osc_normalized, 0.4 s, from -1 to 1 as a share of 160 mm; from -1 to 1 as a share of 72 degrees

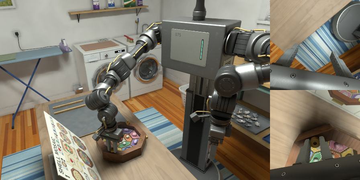R 613 -86 73, 0 0 -100, 36 -93 0, 23. L 431 318 213, 1 -3 -100, -93 -36 0, 80. Base. Camera 1020 529 763, -61 -65 -46, -71 70 -5

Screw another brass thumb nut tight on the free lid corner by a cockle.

[0.001, -0.003, -0.001, -0.001, 0.000, -0.174, 0.29, 0.000, 0.000, 0.000, 0.000, 0.000, 0.000, -0.46, 0.000, 0.000, 0.000]
